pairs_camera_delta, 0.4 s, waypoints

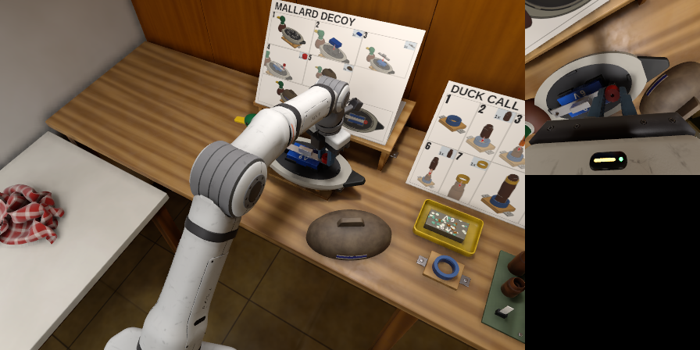R 174 -48 989, 10 59 80, 62 59 -51, 24. Base. Camera 900, -9 -59 -80

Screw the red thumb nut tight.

position x=+0 y=+0 z=+0 rotation rx=+3.8 ry=+25.0 rz=+33.9 grip=-10 | base forward=+0 left=+0 turn_left=+0.0
